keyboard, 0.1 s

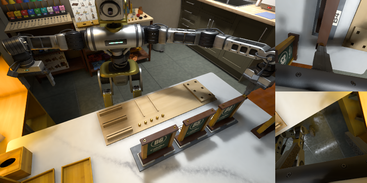R -495 479 533, 0 100 0, -99 0 -16, 110. L 545 518 504, 1 100 0, -41 0 91, 0. Base. Camera 1512, -1 71 71, 100 1 0

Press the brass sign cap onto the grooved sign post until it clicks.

L> f2
